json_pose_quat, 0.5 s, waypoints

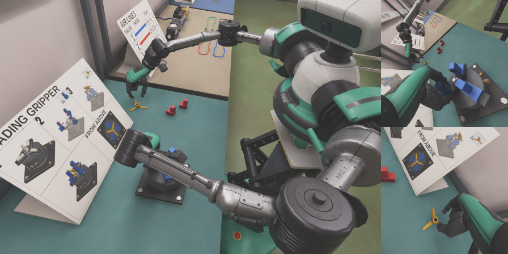R 638 -198 64, 1 1 -100, 92 39 1, 15, tips 15 26 125, 15 68 126, 6 43 74, -10 40 66, -22 39 60. L 530 160 95, 5 -4 -100, 12 99 -3, 20, tips 15 -28 124, 23 -63 126, 6 -64 125, -10 -43 56, -22 -42 51. Base. Camera 461 548 634, -7 -71 -70, -99 0 10
{"right": {"position": [0.638, -0.198, 0.064], "rotation": [0.003, 0.551, 0.834, 0.006], "gripper": 0.015, "thumb": [0.015, 0.026, 0.125], "index": [0.015, 0.068, 0.126], "middle": [0.006, 0.043, 0.074], "ring": [-0.010, 0.040, 0.066], "little": [-0.022, 0.039, 0.060]}, "left": {"position": [0.530, 0.160, 0.095], "rotation": [0.025, 0.060, 0.998, -0.018], "gripper": 0.020, "thumb": [0.015, -0.028, 0.124], "index": [0.023, -0.063, 0.126], "middle": [0.006, -0.064, 0.125], "ring": [-0.010, -0.043, 0.056], "little": [-0.022, -0.042, 0.051]}, "base": [0.000, 0.000, 0.000]}

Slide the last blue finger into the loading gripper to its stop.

{"right": {"gripper": 0.014, "index": [0.016, 0.068, 0.126], "middle": [0.006, 0.043, 0.075], "little": [-0.021, 0.039, 0.060]}, "left": {"position": [0.520, 0.163, 0.094], "rotation": [0.024, 0.060, 0.998, -0.018], "gripper": 0.005, "thumb": [0.018, -0.053, 0.115], "index": [0.022, -0.050, 0.121], "middle": [0.006, -0.052, 0.121], "ring": [-0.010, -0.042, 0.056], "little": [-0.021, -0.041, 0.052]}}
